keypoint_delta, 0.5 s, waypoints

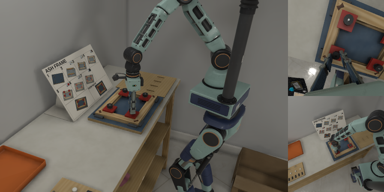R -35 698 1078, 0 100 0, -21 0 98, 30. Base. Camera 772, 2 50 86, 100 -4 0

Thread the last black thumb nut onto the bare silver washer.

R502502502498500509502500490 B500500500
